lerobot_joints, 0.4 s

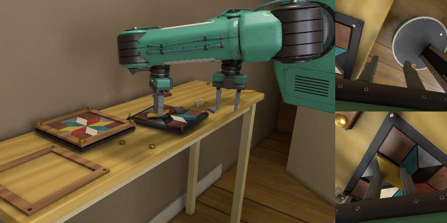R joints 88 -4 -104 77 91 -76 25, 544 154 912, 0 0 -100, 83 -55 0, 37. L joints 80 18 -96 126 -103 89 41, 355 -1 932, 0 0 -100, -93 -38 0, 52. Torso joints 667. Base. Camera -171 976 1280, 60 -73 -33, -76 -64 4
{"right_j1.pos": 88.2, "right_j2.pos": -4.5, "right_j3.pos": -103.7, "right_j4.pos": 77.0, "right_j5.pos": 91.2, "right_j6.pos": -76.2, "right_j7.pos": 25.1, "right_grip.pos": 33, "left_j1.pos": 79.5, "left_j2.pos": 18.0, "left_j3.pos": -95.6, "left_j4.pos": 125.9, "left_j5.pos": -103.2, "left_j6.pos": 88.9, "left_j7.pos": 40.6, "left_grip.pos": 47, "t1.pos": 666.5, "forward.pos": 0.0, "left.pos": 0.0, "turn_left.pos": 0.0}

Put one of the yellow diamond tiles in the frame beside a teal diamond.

{"right_j1.pos": 87.8, "right_j2.pos": -4.7, "right_j3.pos": -104.3, "right_j4.pos": 76.8, "right_j5.pos": 90.4, "right_j6.pos": -75.9, "right_j7.pos": 25.4, "right_grip.pos": 24, "left_j1.pos": 79.5, "left_j2.pos": 18.0, "left_j3.pos": -95.6, "left_j4.pos": 125.9, "left_j5.pos": -103.2, "left_j6.pos": 88.9, "left_j7.pos": 40.6, "left_grip.pos": 47, "t1.pos": 666.5, "forward.pos": 0.0, "left.pos": -0.1, "turn_left.pos": 0.0}
